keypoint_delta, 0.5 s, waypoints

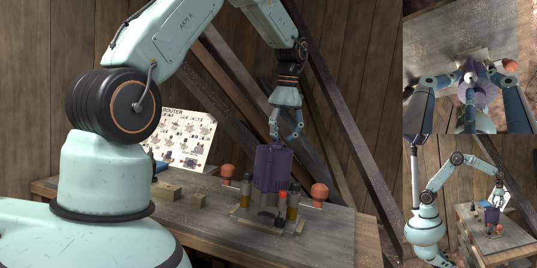R 252 157 929, 0 100 0, 29 0 -96, 36, tips 0 -26 146, 23 13 147, -23 13 147. Base. Camera 422, 2 18 98, 100 -9 0

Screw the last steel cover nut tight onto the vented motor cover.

R429502540478500492525500508t500498501i501500500m499501500 B500500500
